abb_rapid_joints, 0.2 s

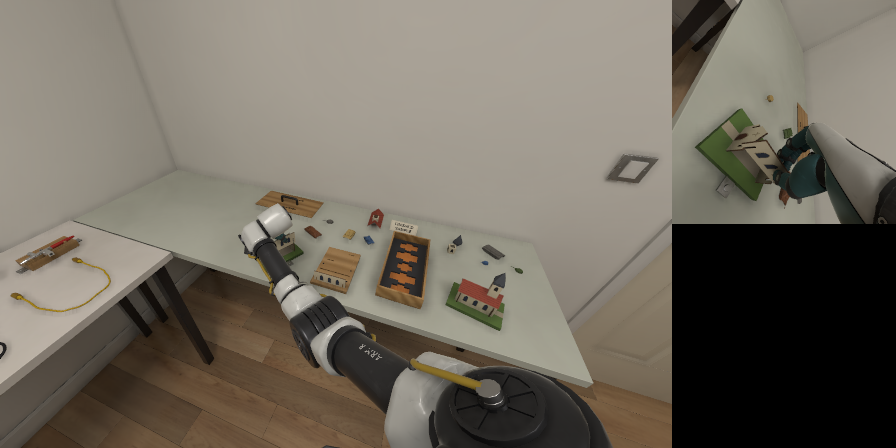R joints 49 5 53 -17 -57 -11, 698 -360 89, 7 -46 -88, 100 7 5, 1, tips 15 36 124, 23 53 125, 6 53 125, -10 41 65, -21 39 58. Torso joints 334. Base. Head -40 34. Camera 83 -60 649, 60 -53 -60, -64 -76 3
MoveAbsJ [49.5,5.2,53.3,-16.9,-57.1,-11.5], vmax, fine, tool0;
g_MoveTo 1.5;
Set_thumb [15.3,36.4,124.0];
Set_index [23.5,53.1,125.1];
Set_middle [6.4,52.7,125.3];
Set_ring [-9.6,40.6,64.7];
Set_little [-20.9,39.1,58.4];
Set_torso [333.8];
Set_base [0.0,0.0,0.0];
Set_head [-40.1,34.4];

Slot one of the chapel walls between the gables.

MoveAbsJ [49.2,5.2,51.7,-17.3,-55.3,-10.7], vmax, fine, tool0;
g_MoveTo 0.0;
Set_thumb [15.3,37.5,123.4];
Set_index [23.2,53.0,124.7];
Set_middle [6.4,52.0,124.9];
Set_ring [-9.7,40.7,65.1];
Set_little [-21.0,39.2,59.1];
